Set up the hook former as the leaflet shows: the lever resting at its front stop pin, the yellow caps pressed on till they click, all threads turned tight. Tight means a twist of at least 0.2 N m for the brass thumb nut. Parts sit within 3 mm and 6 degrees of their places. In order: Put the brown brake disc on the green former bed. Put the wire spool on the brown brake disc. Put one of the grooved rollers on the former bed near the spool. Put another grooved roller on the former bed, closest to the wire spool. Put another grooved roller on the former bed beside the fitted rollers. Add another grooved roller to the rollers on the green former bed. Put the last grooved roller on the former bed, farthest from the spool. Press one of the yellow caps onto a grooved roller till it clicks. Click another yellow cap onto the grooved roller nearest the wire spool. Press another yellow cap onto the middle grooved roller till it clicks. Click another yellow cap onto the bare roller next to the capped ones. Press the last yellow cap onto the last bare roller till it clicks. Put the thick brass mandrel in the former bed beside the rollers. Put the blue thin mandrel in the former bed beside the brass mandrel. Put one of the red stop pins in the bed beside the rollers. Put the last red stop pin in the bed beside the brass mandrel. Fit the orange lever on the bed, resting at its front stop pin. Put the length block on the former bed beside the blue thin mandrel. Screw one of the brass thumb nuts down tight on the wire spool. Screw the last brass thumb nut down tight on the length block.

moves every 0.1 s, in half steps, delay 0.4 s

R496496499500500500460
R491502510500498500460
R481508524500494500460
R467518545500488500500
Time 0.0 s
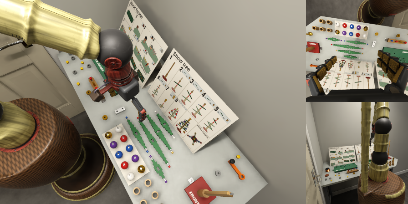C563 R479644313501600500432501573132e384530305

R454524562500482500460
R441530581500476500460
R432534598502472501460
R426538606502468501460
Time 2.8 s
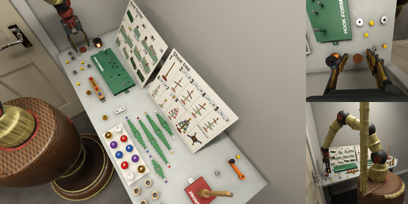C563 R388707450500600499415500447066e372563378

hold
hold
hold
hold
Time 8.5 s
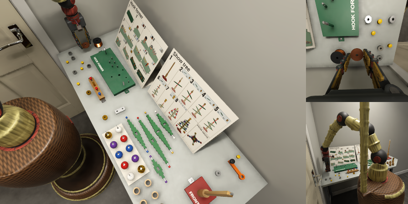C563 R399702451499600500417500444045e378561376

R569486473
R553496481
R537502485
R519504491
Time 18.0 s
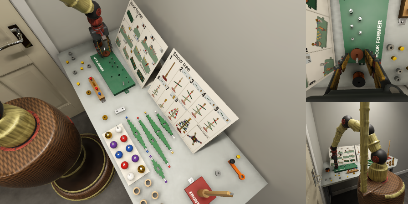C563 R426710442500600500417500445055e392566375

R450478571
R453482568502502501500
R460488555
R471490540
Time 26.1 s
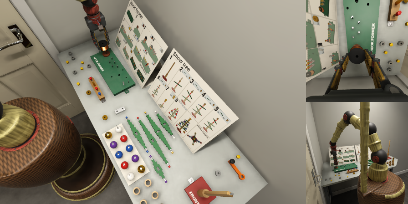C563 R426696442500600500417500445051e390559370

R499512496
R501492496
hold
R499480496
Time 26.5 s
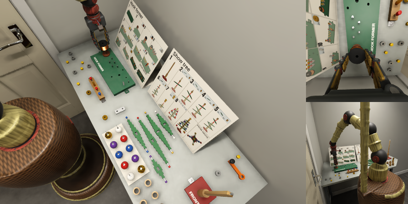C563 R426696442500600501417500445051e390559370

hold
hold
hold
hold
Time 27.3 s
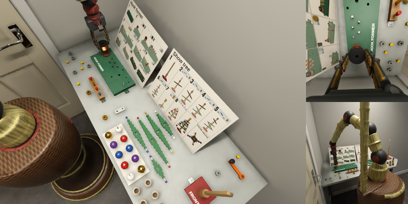C563 R426696442500600500417500445051e390559369

R501496496
R503496497
hold
R500496500
hold
R498496499
R496494499
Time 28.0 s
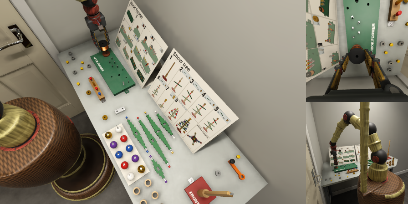C563 R426696442500600500417500445051e390559369

R495494496
hold
R498496493
hold
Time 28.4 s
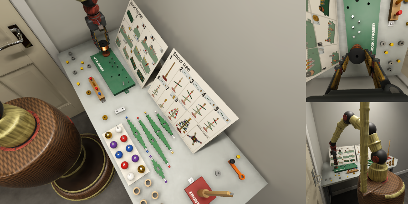C563 R426696443500600500417500445051e390559370

R500496492
R502496492
R502496494
R501498496
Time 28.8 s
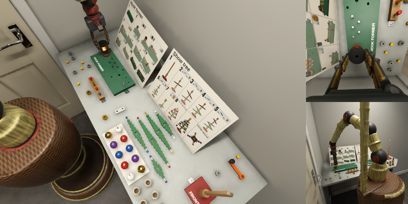C563 R425696442500600501417500445051e389559369

R501500498
R499504498
R499506498
R499506498
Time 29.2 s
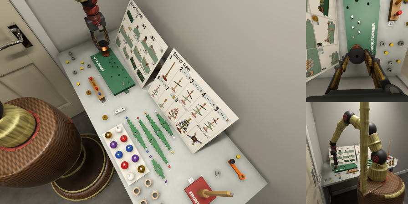C563 R426697442500600501417500445051e390559369

R501506498
R501504496
R499506496
R499504496
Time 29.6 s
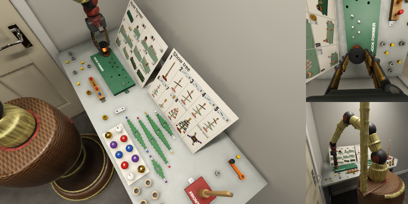C563 R426699442500600500417500445051e390561370

R499506496
R499506496
R499506496
R499506496
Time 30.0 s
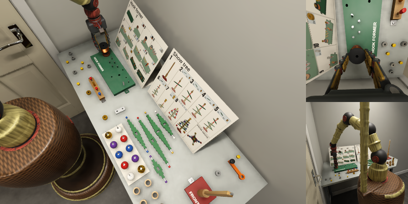C563 R426701442500600500417500445051e391562371

R499506496
R499506496
R499506496
R499506496
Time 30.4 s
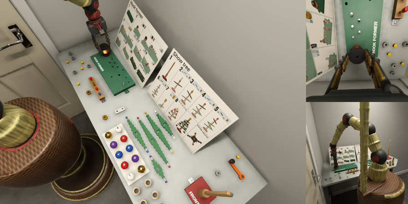C563 R426703443500600500417500445051e391563372

R499506496
R500508494
R500508494
R500508494
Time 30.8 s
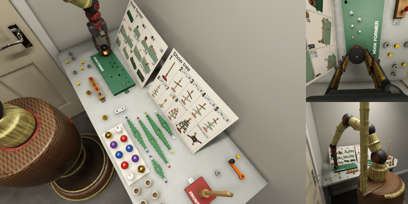C563 R426705443500600500417500445051e391564373

R500506494
hold
hold
R501494498
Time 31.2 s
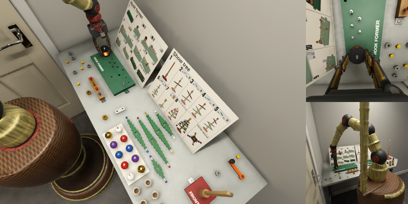C563 R426708443500600500417500445051e392565374

hold
hold
hold
R501494496500500500512
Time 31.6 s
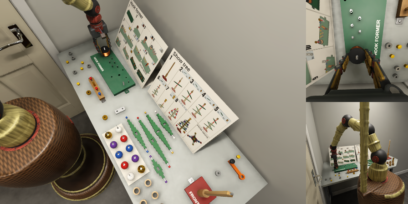C563 R426708443500600500417500445051e392566374

R501496496
hold
hold
R499496498
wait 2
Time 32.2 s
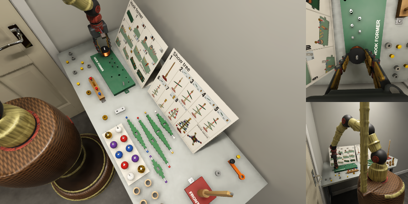C563 R426708443500600500417500445053e392566374

R499488496
R499474496
R501460496
R501452496501500498477
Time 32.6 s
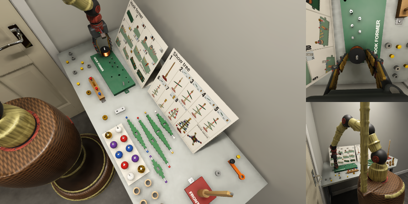C563 R426708443500600500417500445063e392566374

R490452497
R473454499502502501500
R454466500
R437478502501500502500
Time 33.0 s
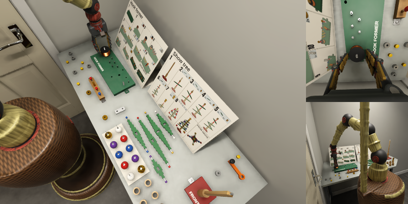C563 R426703442500600500417500445063e391562372

R418492503501500502500
R401500504503502503500
R391508504505502504500
R387516503505502504500
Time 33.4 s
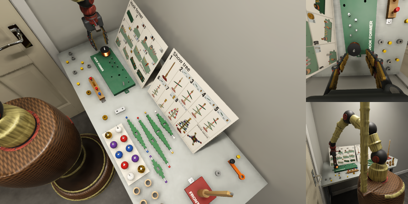C563 R419695443500600501416501446056e385557369

R388520501503502505500
R389522503503502505500
R399524504505502504500
R412526503
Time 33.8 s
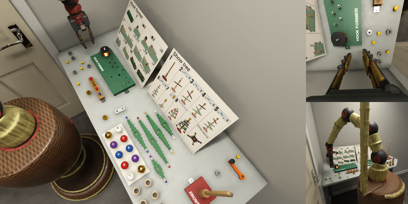C563 R398696444499600504416501446040e375555368

R432522500503502503500
R451522499
R471516498
R488510499501500502500
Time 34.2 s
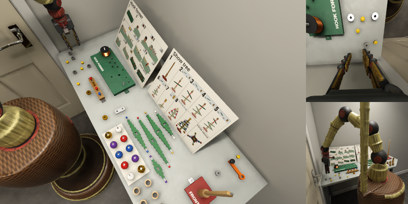C563 R376702446497600506415501448040e366556371

R499504498
hold
hold
hold
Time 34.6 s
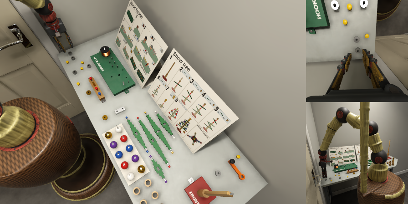C563 R366707446497600507414501449040e363558373

R501506496
R502516494
R502524494
R501526496
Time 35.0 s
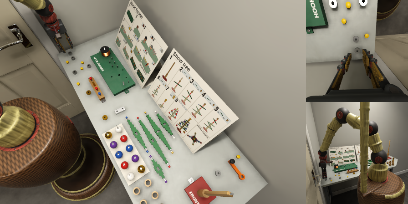C563 R366708446496600508414500449040e363558373

R502526494
R502524494500500500460
R502516494
R499508496
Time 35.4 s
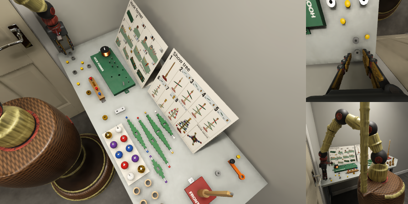C563 R367713446496600507414500449040e363561375

R499500498
hold
hold
hold
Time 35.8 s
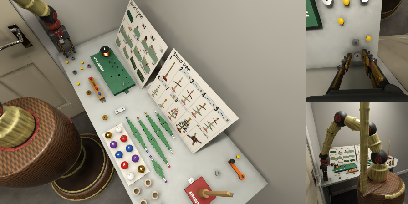C563 R367717445496600507414500449034e364564377

hold
hold
R501482498
R503466497
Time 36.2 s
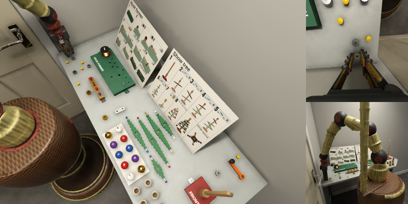C563 R367717445496600507414500449022e364564377

R517450492
R535446485500498500500
R560444479
R580446472
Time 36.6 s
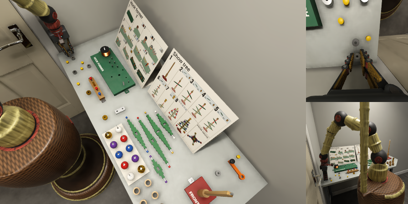C563 R367714445496600508414500449021e364562376

R602450468500498500500
R620456462
R627466458
R629476458498498499500
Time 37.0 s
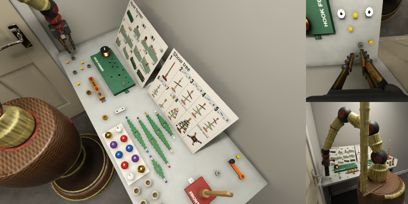C563 R378703441495600508415500448021e369555368

R627490458
R625502459501498498500
R610520461
R592532467
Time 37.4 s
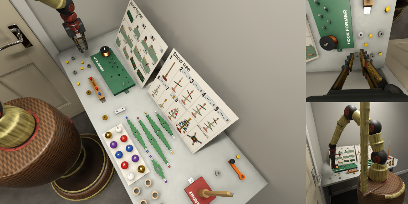C563 R404696433494600508416499446021e381552361

R569538475499498498500
R548534482
R525522490
R507508496
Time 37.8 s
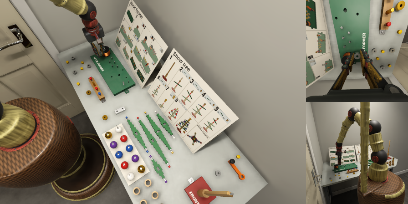C563 R428700426494600508416500446021e393555359

R501500498
hold
hold
hold
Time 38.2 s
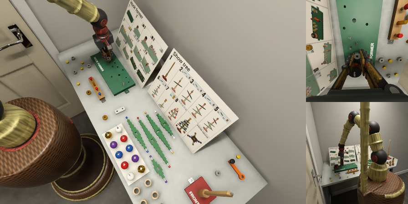C563 R435706424495600507417500445021e397559361

hold
hold
hold
R499498496
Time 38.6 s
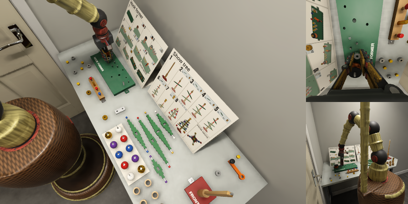C563 R435706424495600507417500445021e397559361

R501500496
R501504496
R501506496
R501506496
R501506498
R501506498
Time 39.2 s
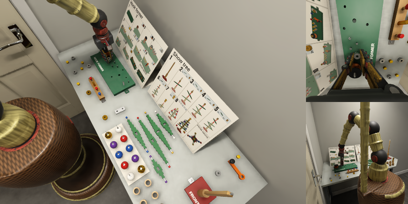C563 R435707424495600507417500445021e398559361

R499506498
R499504496
hold
hold
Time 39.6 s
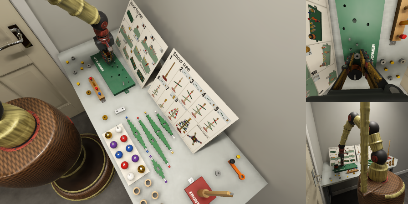C563 R435709424495600507417500445021e398561362

R501502496
hold
R501502498
hold
R498502499
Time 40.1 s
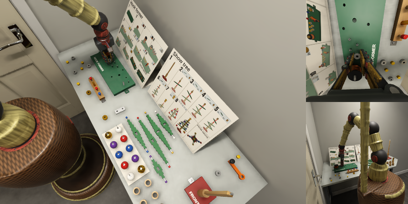C563 R435709424495600508417500445021e399561362

R497502497
R497504495
hold
R499506496
R499510496
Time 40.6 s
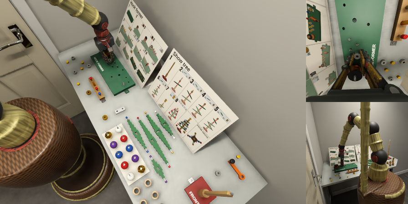C563 R435709424495600507417500445021e399561362

R501496498
R499496496
hold
hold
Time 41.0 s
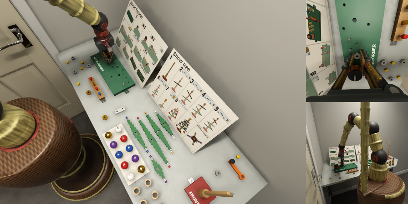C563 R435709424495600508417500445021e399561362

hold
hold
hold
R499496498
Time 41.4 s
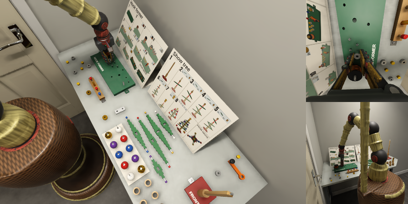C563 R435709424495600507417500445021e399561362

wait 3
R501498498
hold
R499498498
R497496497
R497496495
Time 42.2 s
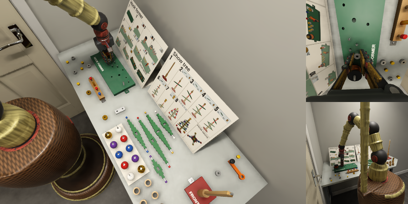C563 R435709424495600507417500445021e398561362

hold
R500498494
R502498494
R503498497
